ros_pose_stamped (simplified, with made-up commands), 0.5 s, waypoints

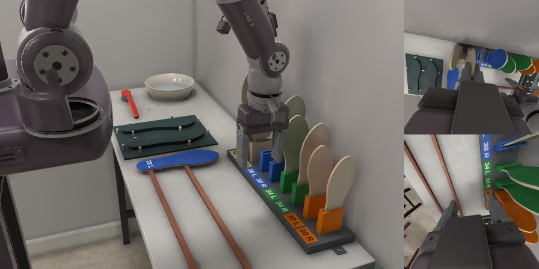R 437 -179 163, 0 0 -100, 100 0 0, 71. L 543 20 305, 30 0 -95, 0 -100 0, 9. Base. Camera 69 -830 598, 30 84 -46, 94 -34 0
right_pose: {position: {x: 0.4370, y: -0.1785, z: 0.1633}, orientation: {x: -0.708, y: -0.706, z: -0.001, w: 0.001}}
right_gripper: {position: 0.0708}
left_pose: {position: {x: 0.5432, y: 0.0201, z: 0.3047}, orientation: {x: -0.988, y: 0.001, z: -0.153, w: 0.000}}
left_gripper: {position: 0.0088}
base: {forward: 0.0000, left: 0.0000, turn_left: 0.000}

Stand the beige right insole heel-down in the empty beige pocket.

right_pose: {position: {x: 0.4384, y: -0.1783, z: 0.1629}, orientation: {x: -0.708, y: -0.706, z: 0.000, w: 0.001}}
left_pose: {position: {x: 0.5444, y: 0.0221, z: 0.3133}, orientation: {x: -0.989, y: 0.002, z: -0.151, w: 0.002}}
left_gripper: {position: 0.0000}
base: {forward: 0.0001, left: -0.0001, turn_left: 0.000}
